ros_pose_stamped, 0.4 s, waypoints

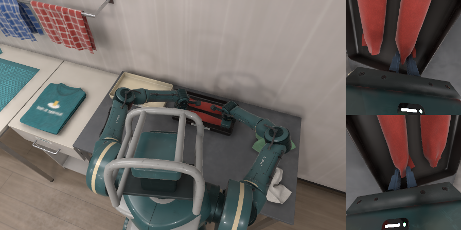R 580 -135 21, 21 -1 -98, 98 1 21, 16. L 579 110 22, 21 0 -98, -98 -2 -21, 19. Base. Camera -141 -106 1122, 52 20 -83, 33 -94 -3
right_pose: {position: {x: 0.5803, y: -0.1352, z: 0.0211}, orientation: {x: 0.701, y: 0.705, z: 0.073, w: 0.079}}
right_gripper: {position: 0.0160}
left_pose: {position: {x: 0.5794, y: 0.1098, z: 0.0223}, orientation: {x: -0.710, y: 0.696, z: -0.077, w: 0.074}}
left_gripper: {position: 0.0185}
base: {forward: 0.0000, left: 0.0000, turn_left: 0.000}

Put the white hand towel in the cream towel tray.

right_pose: {position: {x: 0.5808, y: -0.1373, z: 0.0213}, orientation: {x: 0.702, y: 0.707, z: 0.055, w: 0.059}}
right_gripper: {position: 0.0339}
left_pose: {position: {x: 0.5800, y: 0.1115, z: 0.0224}, orientation: {x: -0.712, y: 0.698, z: -0.059, w: 0.058}}
left_gripper: {position: 0.0344}
base: {forward: -0.0002, left: 0.0002, turn_left: 0.000}
